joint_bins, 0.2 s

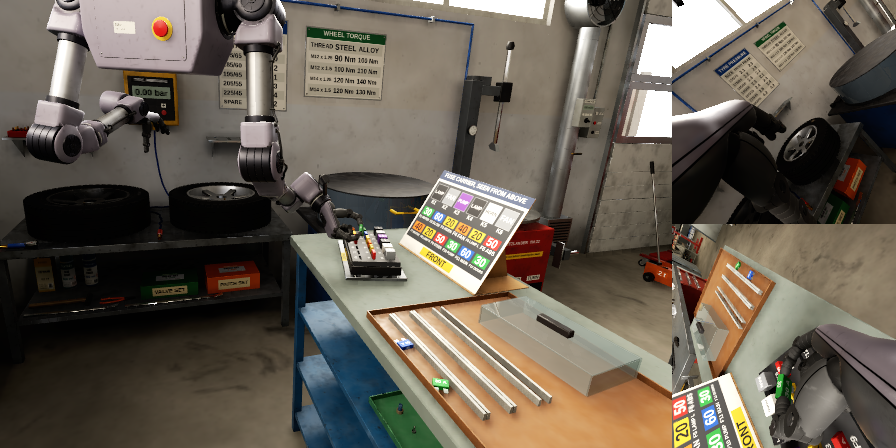R joints -16 4 81 -44 -93 -118, 200 -483 121, 14 -96 -22, -75 4 -65, 13, tips 13 26 108, 22 64 110, 5 45 63, -12 43 56, -28 41 51. L joints -25 5 135 0 -45 -2, 408 288 310, 47 8 -88, -88 10 -46, 96, tips 15 12 123, 26 -105 124, 5 -106 125, -16 -106 122, -40 -102 103. Torso joints 714. Base. Camera -1004 -588 508, 94 14 -29, 17 -98 5

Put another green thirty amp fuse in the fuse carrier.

132 126 123 124 127 101 0 129 129 128 128 127 127 128 128 127 128 128 127 128 128 128 128 128 128 128 128 128 255 128 128 128 128 128 128 128 128 128 128 128 128 128 128 128 128 128 128 128
